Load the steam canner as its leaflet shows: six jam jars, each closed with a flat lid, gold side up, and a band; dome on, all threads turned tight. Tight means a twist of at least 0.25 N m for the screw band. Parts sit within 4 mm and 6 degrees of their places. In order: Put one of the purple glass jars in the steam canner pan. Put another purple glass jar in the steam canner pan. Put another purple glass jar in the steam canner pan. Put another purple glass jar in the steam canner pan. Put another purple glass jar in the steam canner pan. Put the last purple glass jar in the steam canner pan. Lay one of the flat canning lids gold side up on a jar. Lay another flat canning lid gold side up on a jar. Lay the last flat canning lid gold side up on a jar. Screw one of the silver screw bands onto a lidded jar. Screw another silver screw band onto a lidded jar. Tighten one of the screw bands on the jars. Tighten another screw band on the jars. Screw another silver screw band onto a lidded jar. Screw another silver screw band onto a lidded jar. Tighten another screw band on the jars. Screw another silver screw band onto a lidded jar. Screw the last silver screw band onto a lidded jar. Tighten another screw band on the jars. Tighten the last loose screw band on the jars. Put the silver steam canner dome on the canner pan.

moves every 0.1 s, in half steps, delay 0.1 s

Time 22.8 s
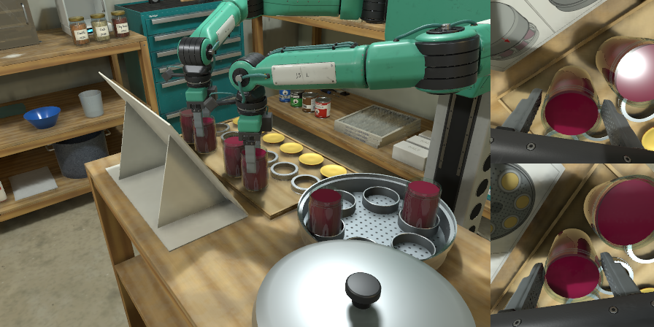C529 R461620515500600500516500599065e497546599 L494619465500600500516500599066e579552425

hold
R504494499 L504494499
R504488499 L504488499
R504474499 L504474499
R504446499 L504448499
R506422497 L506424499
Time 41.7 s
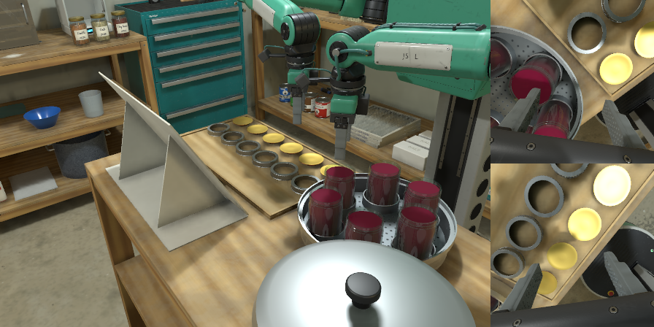C529 R524606501500600500522500598079e497532584 L543605453500600500534500594079e614544390

R441550603 L506552590500510500500
R449564585500502502500 L506566576502508500500e450536535
R465572559 L505570552e463536527
R482564533502502502500 L504566528500502500500
R496548513 L505550509500502500500
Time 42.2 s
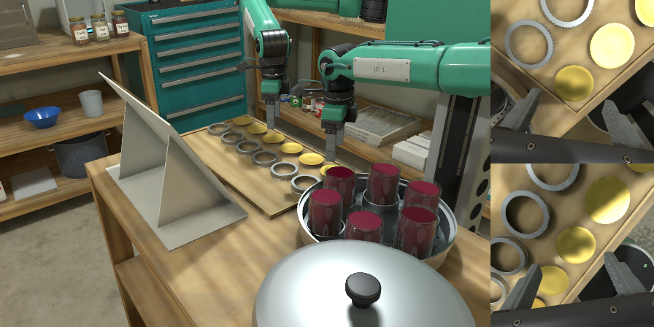C529 R511622522500600500523500597079e501541611 L543620472500600500540500592079e601550399

R500524502e497504492 L502524502
R502510500 L502508500
hold
R502498500
hold
hold
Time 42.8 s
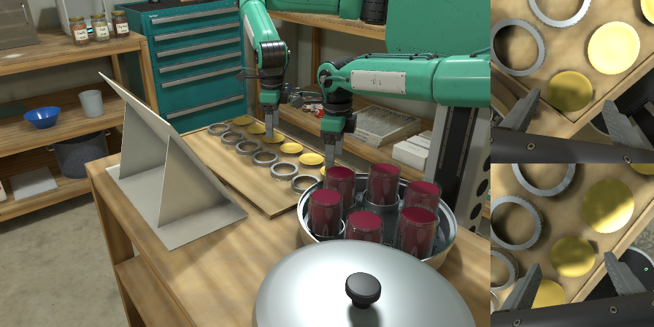C529 R510627523500600500524500597079e501544611 L543626473500600500541500591079e599554400

hold
R504498497 L504500497
R503498496 L505500495
hold
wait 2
R502512502 L500512500
